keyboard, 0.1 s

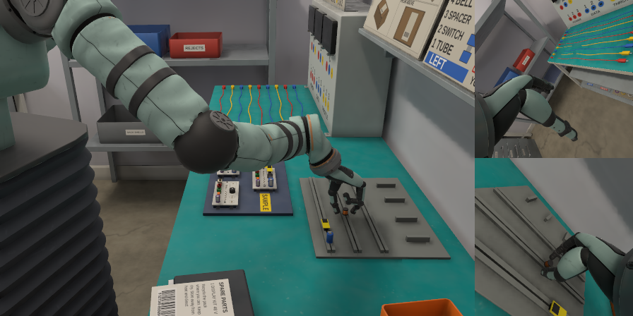R 224 483 777, 0 100 0, 100 0 -3, 12, tips 13 22 105, 13 56 106, 6 36 62. L -355 255 1280, 0 100 0, -39 0 -92, 81, tips 13 10 103, 18 -89 104, 3 -89 105. Base. Camera 511, -1 42 91, 100 2 0

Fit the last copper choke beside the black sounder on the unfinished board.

R> x1 thumb 0 3 0 index -1 -2 0
